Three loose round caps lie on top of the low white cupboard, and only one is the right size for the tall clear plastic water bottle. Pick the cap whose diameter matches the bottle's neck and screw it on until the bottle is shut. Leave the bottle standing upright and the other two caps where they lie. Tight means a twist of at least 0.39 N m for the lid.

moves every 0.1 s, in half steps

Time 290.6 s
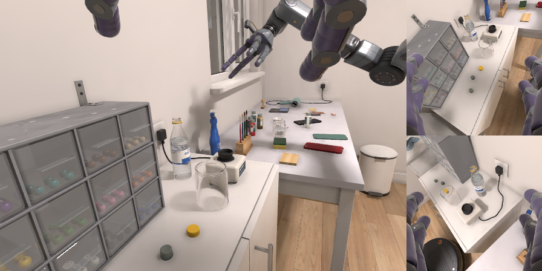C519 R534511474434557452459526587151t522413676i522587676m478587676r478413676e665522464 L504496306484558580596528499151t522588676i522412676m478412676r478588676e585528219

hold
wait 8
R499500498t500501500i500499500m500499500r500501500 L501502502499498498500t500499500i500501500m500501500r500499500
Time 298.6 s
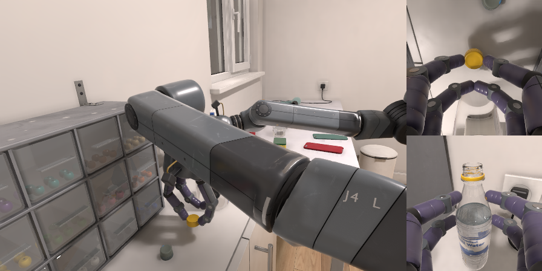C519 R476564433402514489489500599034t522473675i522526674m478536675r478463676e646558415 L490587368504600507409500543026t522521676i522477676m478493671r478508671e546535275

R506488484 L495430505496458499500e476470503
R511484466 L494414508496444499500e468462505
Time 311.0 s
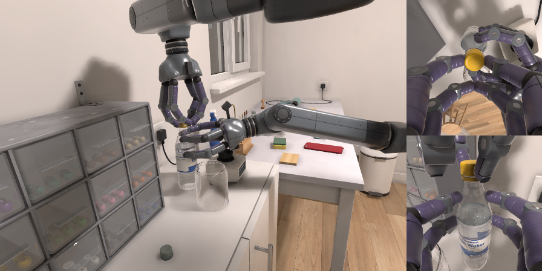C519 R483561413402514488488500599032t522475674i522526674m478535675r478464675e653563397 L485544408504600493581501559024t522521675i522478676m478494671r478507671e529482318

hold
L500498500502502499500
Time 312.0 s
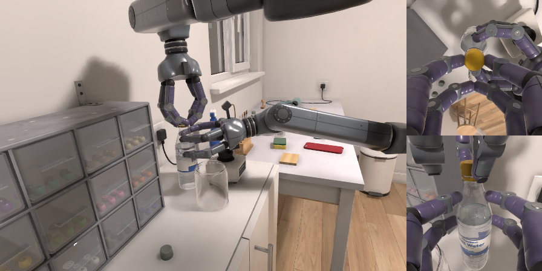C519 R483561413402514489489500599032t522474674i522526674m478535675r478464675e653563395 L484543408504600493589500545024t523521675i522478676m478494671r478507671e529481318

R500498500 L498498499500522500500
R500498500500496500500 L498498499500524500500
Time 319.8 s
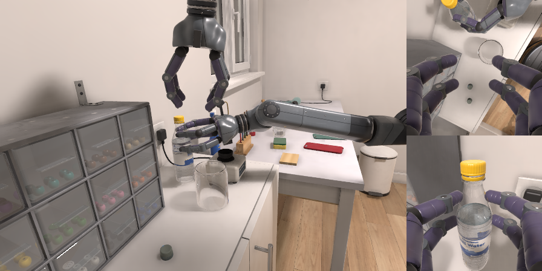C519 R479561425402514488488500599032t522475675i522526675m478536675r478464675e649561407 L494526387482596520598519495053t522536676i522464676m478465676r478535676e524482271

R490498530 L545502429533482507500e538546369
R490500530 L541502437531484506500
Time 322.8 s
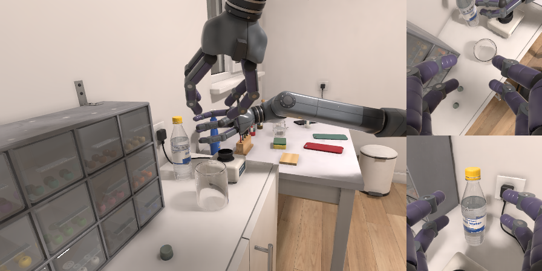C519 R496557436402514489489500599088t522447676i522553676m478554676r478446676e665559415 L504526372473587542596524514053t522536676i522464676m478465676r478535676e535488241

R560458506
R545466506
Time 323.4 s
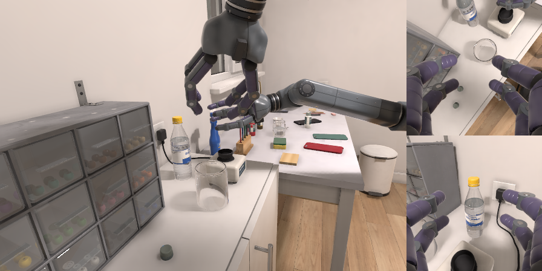C519 R507549437402514489489500599088t522447676i522553676m478554676r478446676e675558417 L504526372472587542596524514053t522536676i522464676m478465676r478535676e535488241

hold
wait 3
R501502502
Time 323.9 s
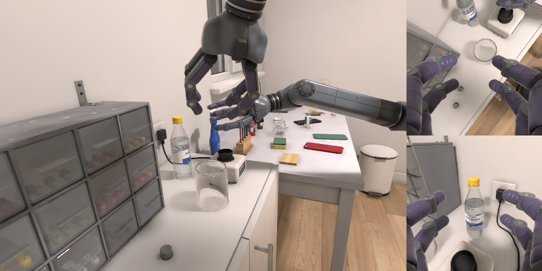C519 R507549437402514489488500599088t522447676i522553676m478554676r478446676e675558417 L504526372472587542596524514053t522536676i522464676m478465676r478535676e535488241

hold
hold
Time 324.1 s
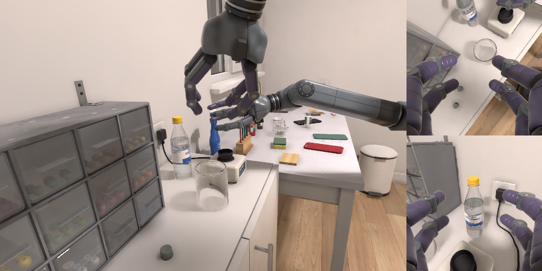C519 R507549437402514489488500599088t522447676i522553676m478554676r478446676e676558417 L504526372472587542596524514053t522536676i522464676m478465676r478535676e535488241

hold
hold
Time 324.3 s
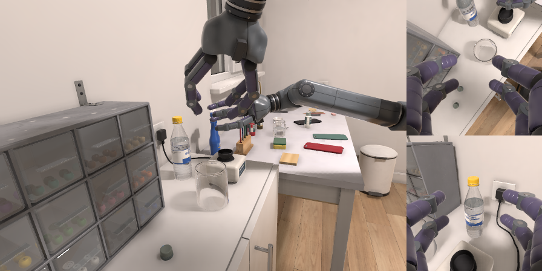C519 R507549437402514489488500599088t522447676i522553676m478554676r478446676e676558417 L504526372472587542596524514053t522536676i522464676m478465676r478535676e535488241

hold
hold
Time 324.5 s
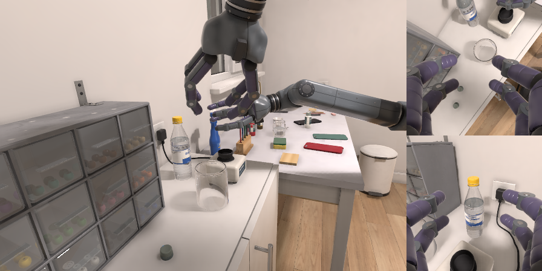C519 R507549437402514489488500599088t522447676i522553676m478554676r478446676e676558417 L504526372472587542596524514053t522536676i522464676m478465676r478535676e535488241

hold
hold
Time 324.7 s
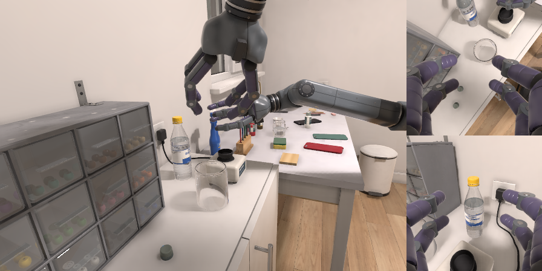C519 R507549437402514489488500599088t522447676i522553676m478554676r478446676e676558417 L504526372472587542596524514053t522536676i522464676m478465676r478535676e535488241

done
